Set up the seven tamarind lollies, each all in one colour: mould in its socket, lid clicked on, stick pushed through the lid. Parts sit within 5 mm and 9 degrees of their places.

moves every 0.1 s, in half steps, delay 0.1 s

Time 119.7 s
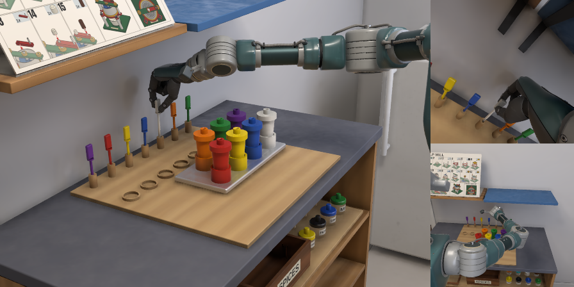C523 R464622607466592520421461548000t515537624i517556625m506544566r490540559l479539553e582584581

R519494490m500500497r500501498l500501498
R528494483
R543496479
R555494473m500501499r499501499l500501499
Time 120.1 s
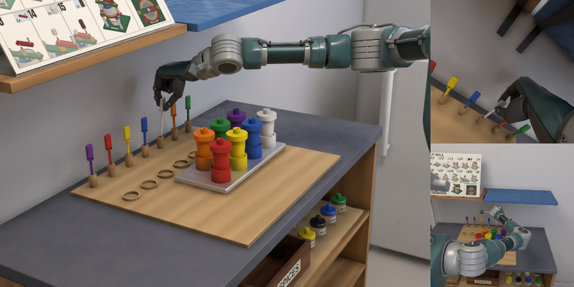C523 R469621604466592521421461548000t515537624i517556625m506544564r490541557l479540552e588585583

R575490467
R590484460
R603470459498500498500t502509497i500493497r500502499l500501500e586478527
R604456461497500495500
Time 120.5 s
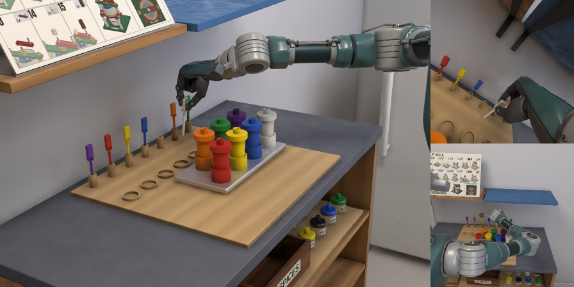C523 R483619598466592521422461548000t515537624i517556625m506545563r490542556l478541551e599586586

R600440470495500493500
R592426483494500491500
R588416498494500491500
R588422511494498491500
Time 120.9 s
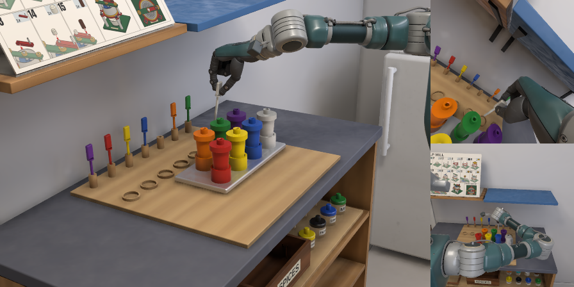C523 R505604594471594518420466549000t516537624i516556625m506545563r490543556l478542551e619576591

R594444528493498492500
R594472540493500492500
R580500539
R555514530
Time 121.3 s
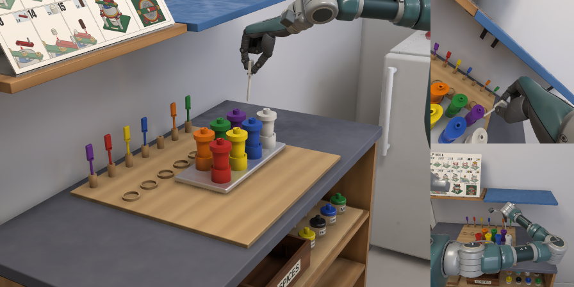C523 R522597600475596514418472550000t516537624i516556625m506545563r490543556l478542551e633569591

R528514514498498498500
R509506504
hold
hold
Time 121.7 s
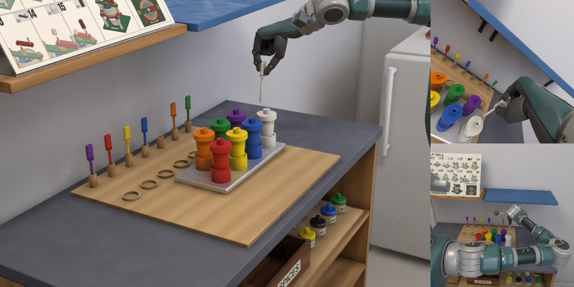C523 R527600603476596513418473550000t516537624i516556625m506545563r490543556l478542551e641567589

hold
R506500489501500496500
R510504482500498492500
R509506479498496491500
R506508483498496491500
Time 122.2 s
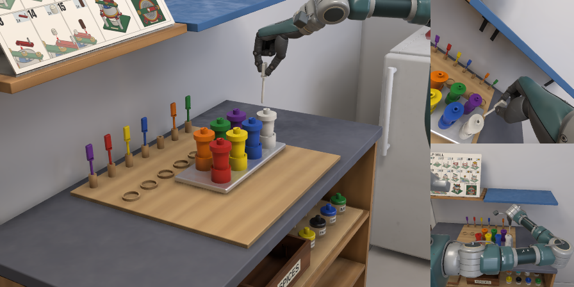C523 R528600601480597513416476549000t516537624i516556625m506545563r490543556l478542551e641567589

R502506490
R501506494498498498500
R500510498
R500516498
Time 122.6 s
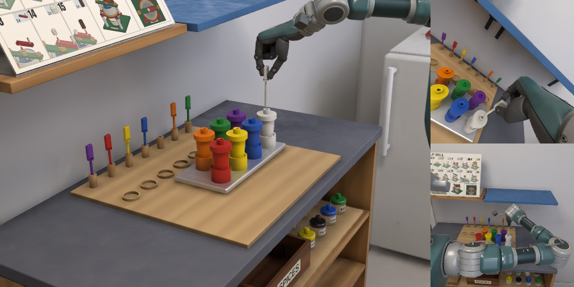C523 R529602600482598511415479548000t516537624i516556625m506545563r490543556l478542551e640567589

R500524498
R501534496
R501544496
R501552496
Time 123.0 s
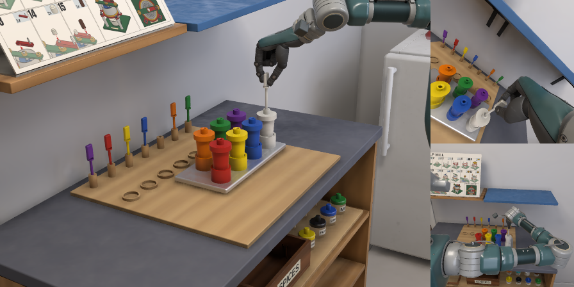C523 R529607600482598511415479548000t516537624i516556625m506545563r490543556l478542551e641568589

R500550498
R500544498
R500532498
R501522496
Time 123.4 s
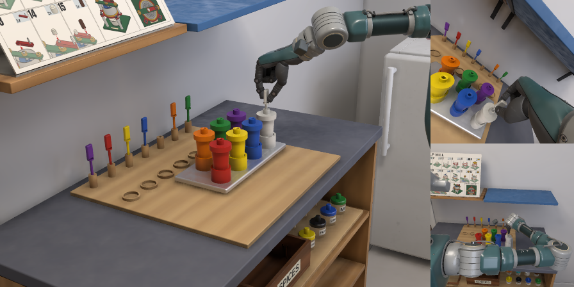C523 R529618600482598511415480548000t516537624i516556625m506545563r490543556l478542551e641571589

hold
hold
R500502498
hold
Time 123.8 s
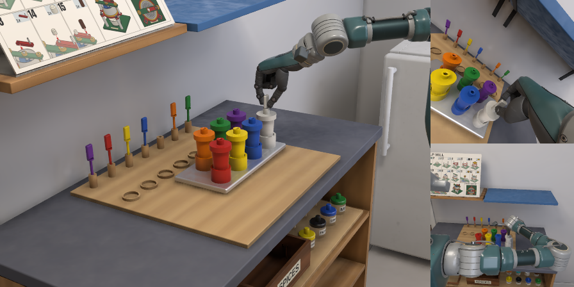C523 R529619600482598511415479548000t516538624i516556625m506545563r490543556l478542551e641571589

hold
Rt500504499i500496499
R500502498t500499500i500499500
Ri500501500
Rt500498500i500501500
Rt500498500i500502500
Rt500497500i499503500
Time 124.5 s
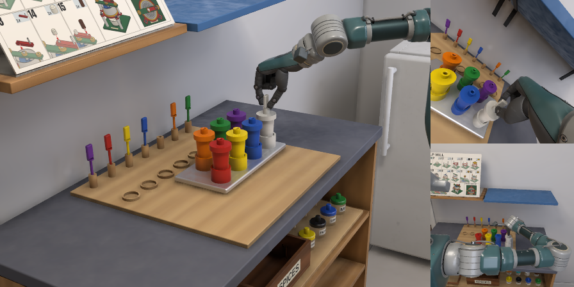C523 R529620600482598511415479548001t516536624i516558625m506545563r490543556l478542551e640571589

Rt500494500i499506500m500498503r500498504l501498502
Rm500498504r500499503l500499503
Rm500499507r500498507l501498506
Ri500502500m500500506r500500504
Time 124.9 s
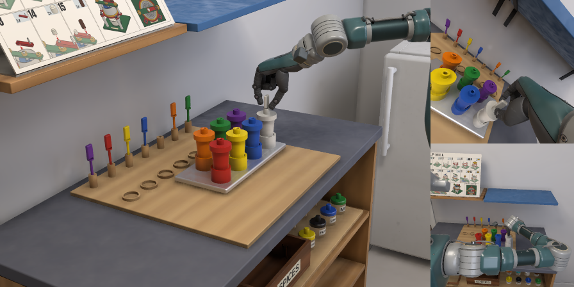C523 R529620600482598511415479548008t515530624i515563625m506543566r490542559l478540553e640571589

Rm500500503r500500504l500500503
R501494496m500500502r500500502l500500502
R501486496m500500502r500500502l500500502
R501474496
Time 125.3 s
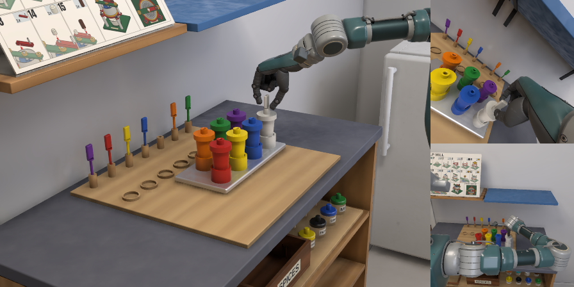C523 R529619600482598511415479548010t516529624i515565625m507543571r490541564l478540558e641571589

R495468487502500502500m500500502r500499501e498490502
R484470468505502505500m500501502r500499501e489494504
R462478449507502508500
R436488437506502509500r500499501
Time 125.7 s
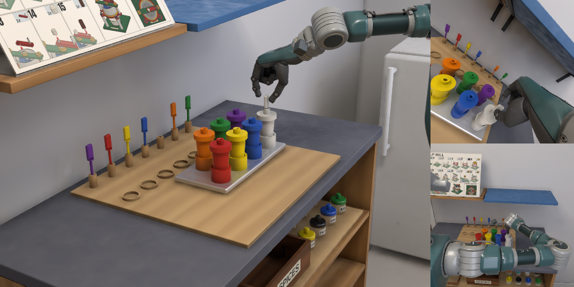C523 R527614598481597512415477548010t516529624i515565625m507543573r490541565l478539559e640570589

R412498444504502511500
R398510462504502511500
R393518483504502509500
R392522497505502507500
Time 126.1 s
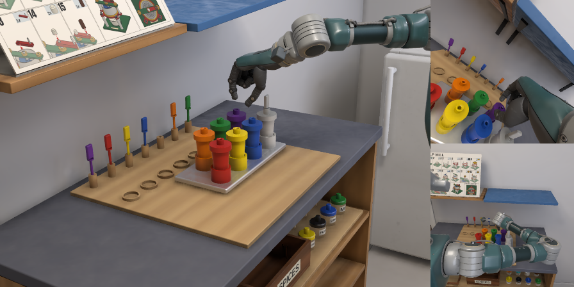C523 R511614588474595515418470548010t516529624i515565625m507544574r490540566l478540559e624577591

R394524508505502507500e405530486
R393524514e408524482
R392520518505502505500e407520476
R392518518503502505500e406518470
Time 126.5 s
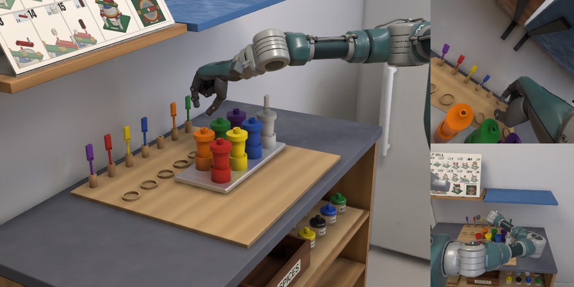C523 R489619589471594518420466548010t516529624i515565625m507544574r490540566l478540559e604584588

R392512516503500507500e405512465
R395508514503500505500e402504461
R405500512503500505500
R427496509
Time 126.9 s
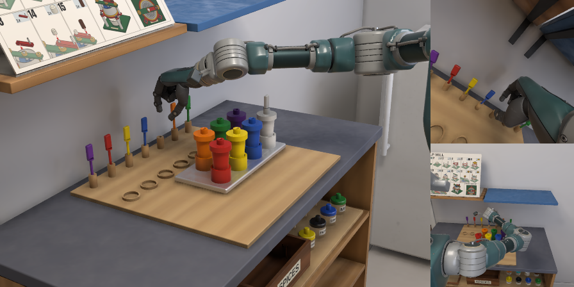C523 R464622593468593520421462548010t516529624i515565625m507544574r490540566l478540559e580586579

R454494505
R481494502502502502500
hold
hold
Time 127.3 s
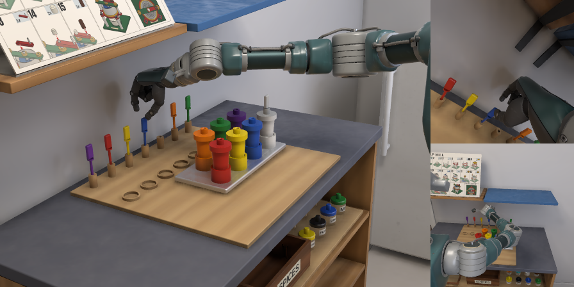C523 R455621594467592521422461548010t516529624i515565625m507544574r490540566l478540559e574586576

hold
hold
R503518497500498500500
R505536497
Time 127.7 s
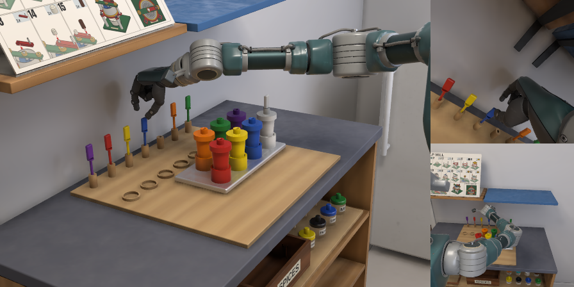C523 R455622594466592521422461548010t516529624i515565625m507544574r490540566l478540559e574586576

R504544499
R503532497t500502500i500498500
R501518496t499504500i500496500
R501508496
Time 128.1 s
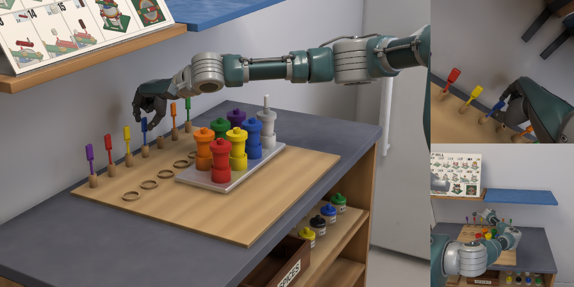C523 R456629594467592520421461548008t515531624i515563625m507544574r490540566l478540559e575590575

R500502498t499504500i500496500
Rt500504500i500496500
Rt500504500i500496500
Rt500504500i500496500
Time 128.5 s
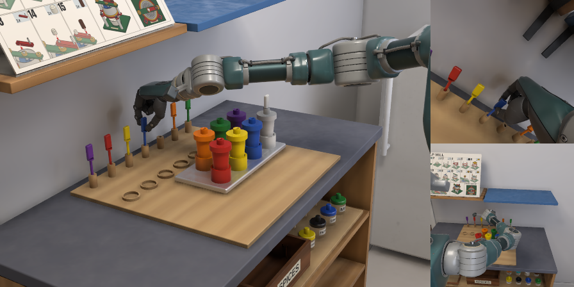C523 R456630595467592520421461548001t515535624i516559625m507544574r490540566l478540559e575590574

Rt500504500i500495500
Rt501503499i501497499
Rt501507497i501493497m500500497r500501498l501500498
Rt501508497i501492497r500500497
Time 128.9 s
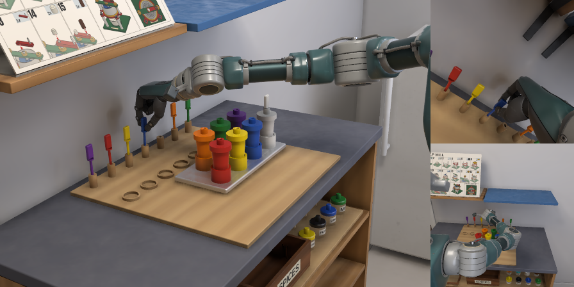C523 R456630595467592520421461548000t515536624i516557625m507544574r490540566l479540559e575590574

Rt501509497i501492497m500500497l501500497
R501488496m500500497r500500497
R501468496m500500497r500500497l500500498
R503456497m500500497r500500497l500500498
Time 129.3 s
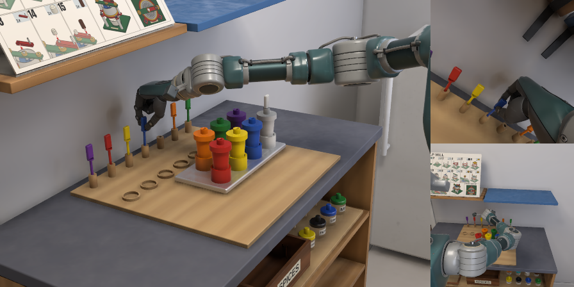C523 R456628594467592520421461548000t515537624i516556625m507544570r490540562l479540556e575590574

R503460497
R508472493m500500497r500500497l500501498e504482509
R517482489e512486513
R534490483e529500516
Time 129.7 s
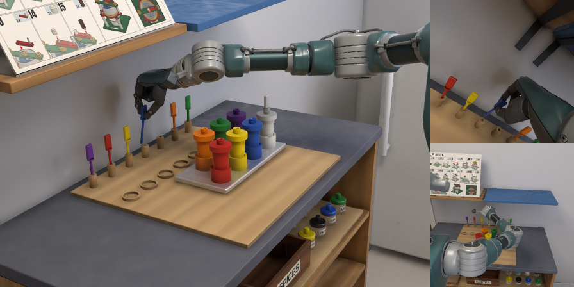C523 R457621594467592520421461548000t515537624i516556625m507544566r490540559l479540553e576586577

R551492472m500500497r500501498l500501498e544508522
R571490464
R585486457
R594474455500500498500m500501499r499501499
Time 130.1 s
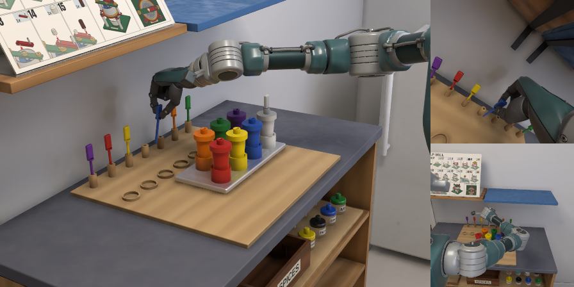C523 R470619587466592521422461548000t515537624i516556625m507544564r491541557l478541552e588587582

R597466455497500493500
R594452461496500491500e566470528
R591440468494500491500r500502499e562456527
R586428480494498489500e558450525
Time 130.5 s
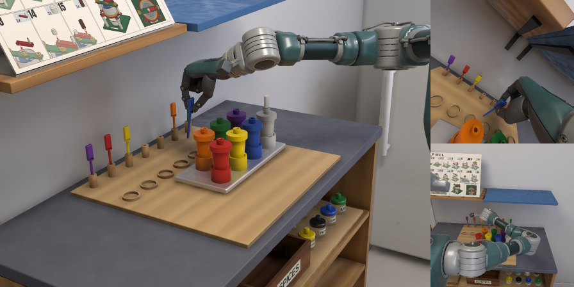C523 R487612580470593519420464549000t515537624i516556625m507545563r490541556l478541551e598585587

R583422493495498487500
R582430509495500487500
R585448524494500489500
R579474531494500491500
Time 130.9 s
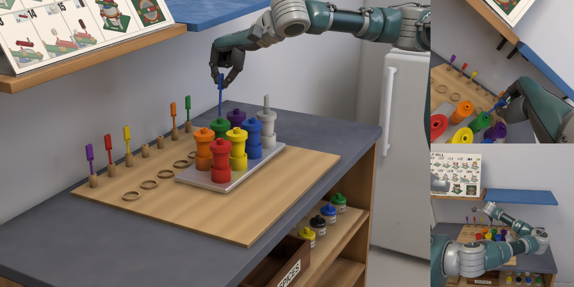C523 R507598581478596515417473550000t515537624i516556625m507545563r490543556l478541551e614574591

R565496532495500493500
R539508521
R516506510
hold
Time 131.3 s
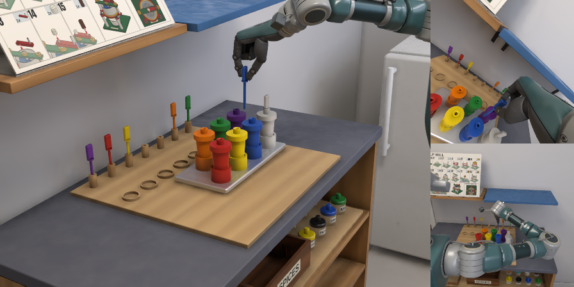C523 R516598586481597513417477550000t515537624i516556625m507545563r490543556l478541551e624572592

hold
hold
hold
R510506492502504498500
R517514489502506498500
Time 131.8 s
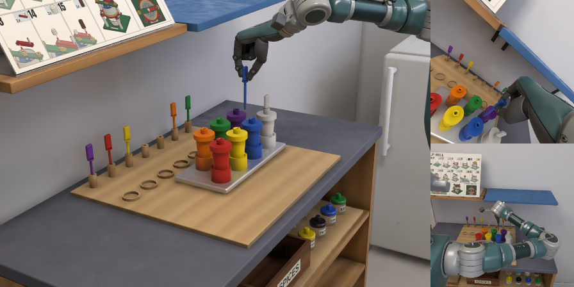C523 R516598586481597513417477550000t515537624i516556625m507545563r490543556l478541551e624572592

R519518488502508500500
R517516489500508500500
R510512492500506500500
R503508495
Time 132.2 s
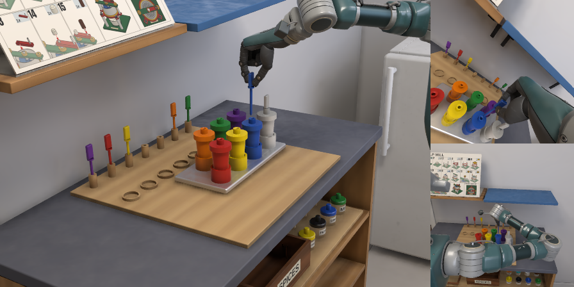C523 R519602584482597515420477555000t515537624i516556625m507545563r490543556l478541551e625573591

R500510498
R501514496
R500524498
R500534498
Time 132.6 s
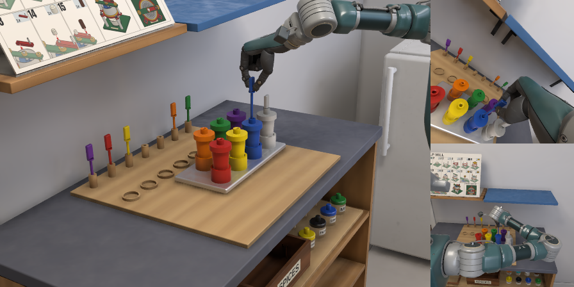C523 R520605584482597515420477555000t515537624i516556625m507545563r490543556l478541551e626574591

R500546498
R501550496t502509497i501494498
R501550496
R500546498e503510497
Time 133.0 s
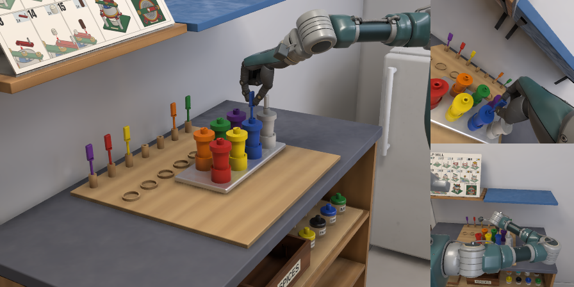C523 R520614584482597515420477555000t515537624i516556625m507545563r490543556l478541551e626576591

R500534498e502502498
R501520496
R501508496
hold
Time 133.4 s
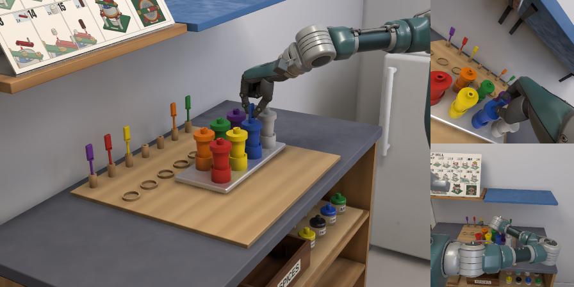C523 R520620584482597515420477555000t515537624i516556625m507545563r490543556l478541551e627577590

R500502498
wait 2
Rt501504499i501496499
Rt500499500i500499500
Ri500501500
Rt500498500i500502500
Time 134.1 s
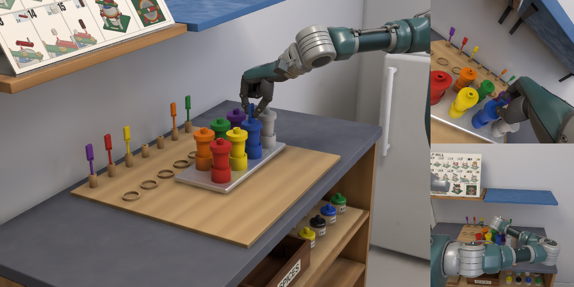C523 R519620585482597515420477555000t515536624i516557625m507545563r490543556l478541551e627577590

Rt500498500
Rt500497500i499503500
Rt500494500i499505500m500498503r500499504l500499502
Rt500493500i499505500m500499503l501498505
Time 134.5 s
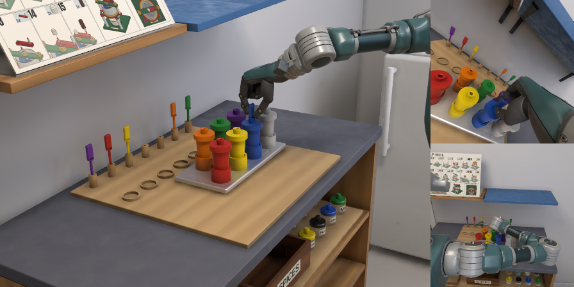C523 R519620584482597515420477555004t515533624i516560625m507545564r490543556l478541552e627577590

Rm500499507r500498507l500499504
Rt500498500i500502500
Rr500500503l500500502
R500494498t500501501m499500502r500500502
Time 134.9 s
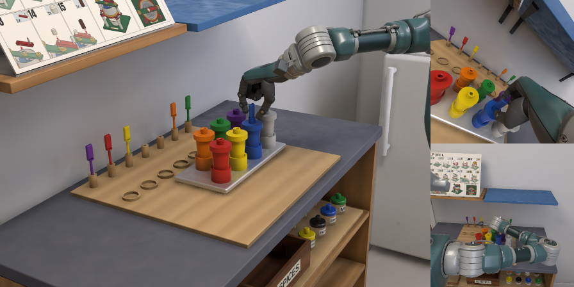C523 R519620584482597515420477555011t515528624i515564625m507544570r490541563l478540556e627577590

R500486498m499500502r500500502
R501474496l500500502
R495472487502500502500m500500502r500500502
R484478470503498505500m500500502
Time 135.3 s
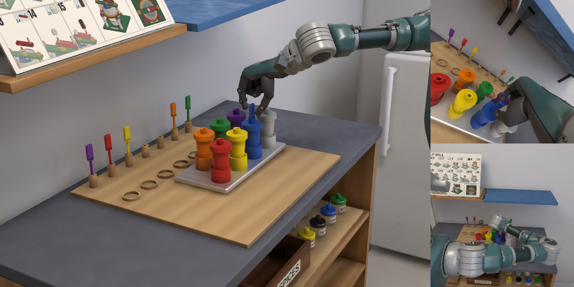C523 R519616584482597515420476555010t515529625i516565625m506543572r490541565l478540558e626577591

R460492459504496509500m500500502l501500501
R432502457506496511500
R409512466506496509500r500499500l501499501
R397516482505496507500
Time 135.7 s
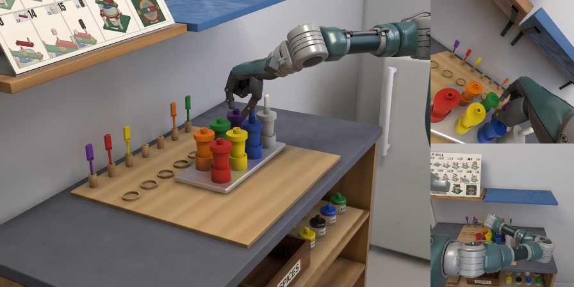C523 R507616577475595518420469552010t515529625i516565625m506543574r490541566l479539559e614582590

R395516496503498507500e414524484
R397514505503498507500
R396512506503498507500
R396512510503498505500
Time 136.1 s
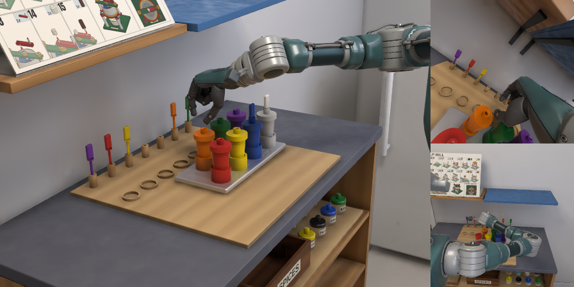C523 R485620577471594519420466550010t515529625i516565625m506543574r490540566l479539560e596587585

R394510510503498505500
R394508510503498505500e416502464
R396506508503498505500e415496459
R398502509e414492453
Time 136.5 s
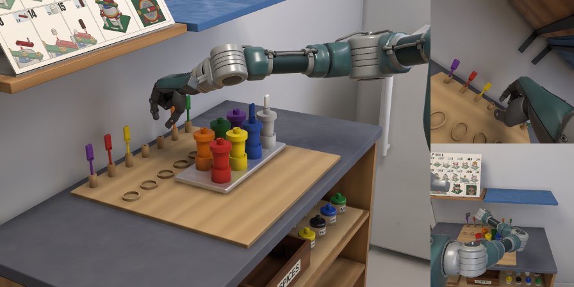C523 R466622579469593520421463549010t515529625i516565625m506543574r490540566l479539560e583588580

R411500506e424492453
R432498504501500504500e439492460
R459498501
R482496500502500502500
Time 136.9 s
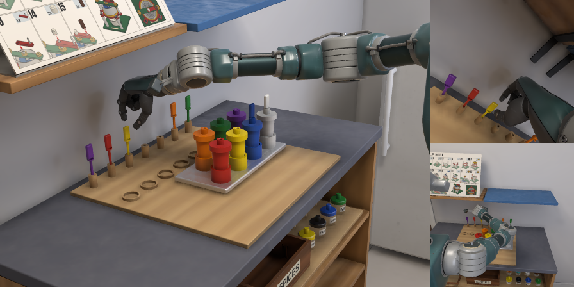C523 R449622581467592520421462548010t515529625i516565625m506543574r490540566l479539560e568587571

hold
hold
hold
hold
R501516496
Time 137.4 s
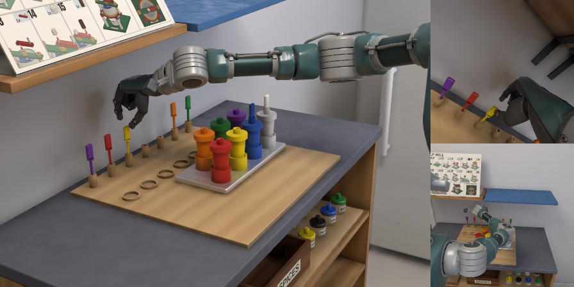C523 R448622581467592521421461548010t515529625i516565625m506543574r490540566l479539560e566586569

R499534496500500502500
R499540496
R500530498t500504500i500498500
R501516496t500506499i500496500
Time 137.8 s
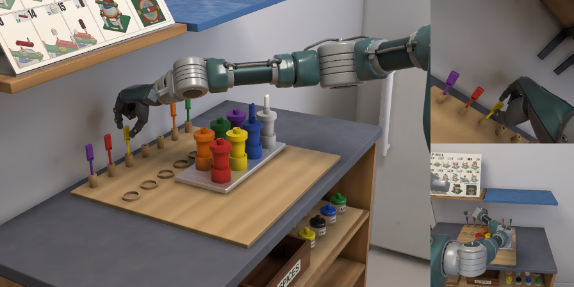C523 R447628581466592520421461548009t515530625i516564625m506543574r490540566l479539560e566590568

R501508496
Rt500505500i500496500
Ri500496500
Rt500503500i500496500
